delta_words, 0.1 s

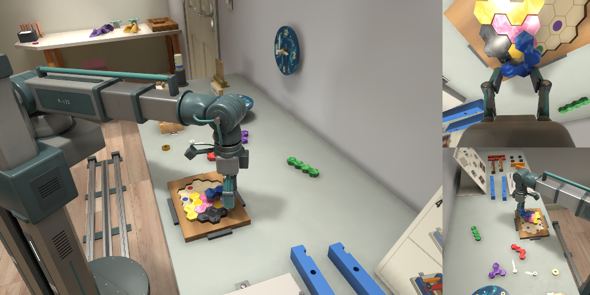R -4 520 639, 0 100 0, 14 0 99, 56. Base. Camera 1497, -3 51 86, 100 5 0

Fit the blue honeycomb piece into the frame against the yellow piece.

R left 31 away 25 ccw 30 close 10 B500500500
